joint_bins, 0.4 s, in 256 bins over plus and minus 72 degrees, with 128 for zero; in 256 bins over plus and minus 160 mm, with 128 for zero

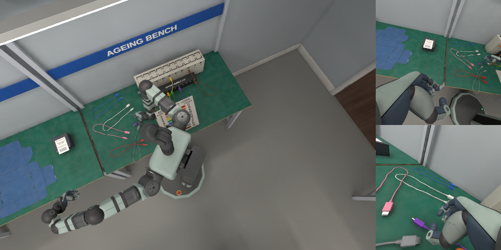R joints 101 19 8 117 -11 57 7, 449 -183 849, 19 40 -90, 89 -45 -1, 10, tips 14 23 91, 14 55 91, 6 37 62, -8 34 56. L joints 132 49 -13 55 -64 -81 32, 449 424 1145, -54 -60 -59, -81 18 56, 10, tips 14 -23 90, 15 -56 91, 5 -37 62, -9 -34 55. Torso joints 827. Base. Camera -112 181 2523, 10 -28 -95, -91 -40 2

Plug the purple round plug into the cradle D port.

124 127 131 125 132 130 130 32 128 128 128 128 128 128 128 128 128 128 128 128 128 128 129 128 128 128 128 33 128 128 128 128 128 128 128 128 128 128 128 128 128 128 128 128
